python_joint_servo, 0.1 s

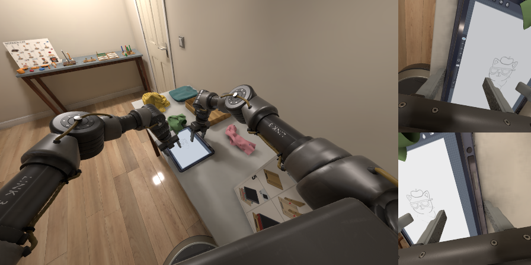R joints 88 5 -132 40 -51 40 -59, 670 -167 22, -6 20 -98, 31 -93 -21, 72. L joints 86 -3 -114 56 -56 11 -7, 619 -9 22, 6 -20 -98, 32 -93 21, 73. Torso joints 716. Base. Camera 130 -22 634, 68 -20 -71, -28 -96 0
right.servo_j([1.534, 0.082, -2.300, 0.705, -0.886, 0.691, -1.033])
right.gripper.move(0.072)
left.servo_j([1.500, -0.058, -1.984, 0.976, -0.975, 0.196, -0.123])
left.gripper.move(0.073)
torso.move(0.716)
base.move(0.000, 0.000, 0.000)

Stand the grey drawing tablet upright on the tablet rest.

right.servo_j([1.544, 0.126, -2.243, 0.802, -0.892, 0.642, -1.020])
right.gripper.move(0.069)
left.servo_j([1.495, -0.039, -1.956, 1.042, -0.952, 0.151, -0.091])
left.gripper.move(0.070)
